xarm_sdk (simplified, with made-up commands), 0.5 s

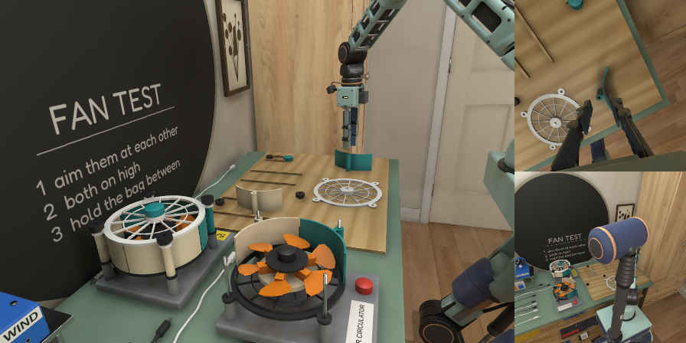R 428 -371 116, -1 1 -100, -27 -96 -1, 38. Base. Camera 322 748 442, 35 -87 -36, -94 -35 -6
arm.set_servo_cartesian([428.1, -371.4, 115.6, -179.6, 0.6, -15.8])
arm.set_gripper_position(234)
base.move(0.0, 0.0, 0.0)

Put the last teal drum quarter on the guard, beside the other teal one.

arm.set_servo_cartesian([428.1, -373.3, 103.0, -180.3, 0.2, -16.1])
